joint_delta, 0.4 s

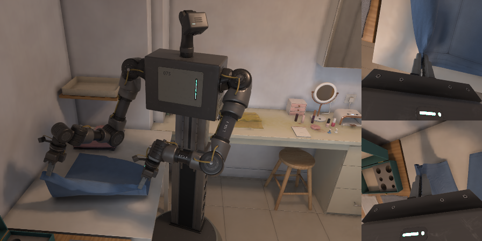R joints 10 14 18 108 6 -101 51, 491 -499 223, 30 -27 -92, -93 -30 -21, 4. L joints 41 -2 -87 97 -67 -64 89, 323 -123 129, 26 -34 -90, -94 -31 -16, 6. Torso joints 904. Base. Camera 1311 401 1062, -84 -28 -46, -33 94 3

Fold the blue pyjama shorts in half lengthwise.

R453439642630508469374496 L463456509526370419610498 T501 B500500500
